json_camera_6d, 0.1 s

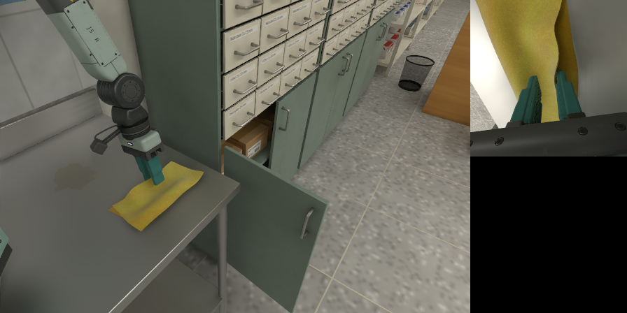R -199 49 742, 16 84 52, -79 -21 58, 24. Camera 1407, 2 -77 -63
{"arm": {"position": [-0.199, 0.049, 0.742], "rotation": [-0.594, 0.503, -0.627, -0.788, -0.205, 0.581], "gripper": 0.024}}

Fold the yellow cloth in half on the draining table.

{"arm": {"position": [-0.206, 0.033, 0.733], "rotation": [-0.595, 0.500, -0.630, -0.788, -0.207, 0.580], "gripper": 0.031}}
